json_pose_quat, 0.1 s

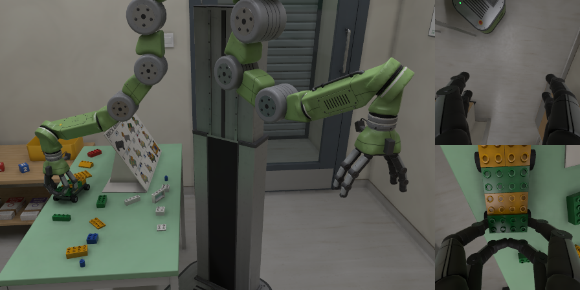R 281 -536 772, 0 0 -100, -36 93 0, 56, tips 18 -35 146, 18 38 146, -18 5 139, -18 -5 139. L 179 554 1081, 0 0 -100, -65 76 0, 126, tips 18 74 147, 18 -74 147, -18 -74 147, -18 74 147. Base. Camera 1001 642 1507, -78 -49 -40, -53 85 0
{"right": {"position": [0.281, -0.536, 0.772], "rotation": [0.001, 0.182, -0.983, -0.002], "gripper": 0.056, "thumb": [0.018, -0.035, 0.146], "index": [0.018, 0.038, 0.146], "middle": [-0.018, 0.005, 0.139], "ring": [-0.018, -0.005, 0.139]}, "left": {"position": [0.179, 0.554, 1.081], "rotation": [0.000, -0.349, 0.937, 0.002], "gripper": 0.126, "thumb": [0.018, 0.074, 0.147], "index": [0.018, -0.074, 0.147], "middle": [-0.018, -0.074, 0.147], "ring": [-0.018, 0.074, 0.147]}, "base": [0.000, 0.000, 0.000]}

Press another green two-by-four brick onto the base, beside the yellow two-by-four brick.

{"right": {"position": [0.280, -0.534, 0.762], "gripper": 0.042, "thumb": [0.018, 0.003, 0.131], "index": [0.018, -0.016, 0.123], "middle": [-0.018, -0.013, 0.128], "ring": [-0.018, 0.012, 0.128]}, "left": {"position": [0.178, 0.555, 1.081]}}
